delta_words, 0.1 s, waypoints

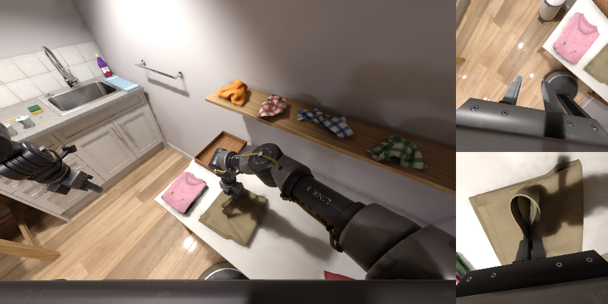R 36 758 360, 21 97 -14, 80 -25 -54, 5. L -489 494 267, 3 99 17, 99 0 -17, 41. Base. Head 0 48. Camera 1608, 0 74 67, 100 0 0

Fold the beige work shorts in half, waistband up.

R left 1 down 1 tipnear 1 close 5 L right 1 tipaway 0 B500500500 E501500
